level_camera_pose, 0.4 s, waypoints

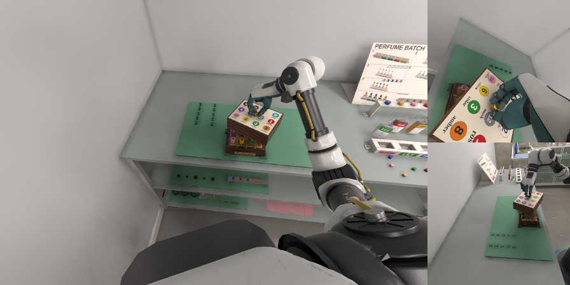R 163 474 496, 0 100 1, -87 0 50, 4, tips 15 37 124, 25 58 125, 6 55 125, -10 43 56, -22 42 51. Base. Camera 673, 0 80 60, 100 0 0
R541618374500600501413500550004t500500500i500500500m500500500r500500500l500500500 B500500500

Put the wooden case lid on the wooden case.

R536625372500600500400500504000t501513495i498491497m500495498l501499501
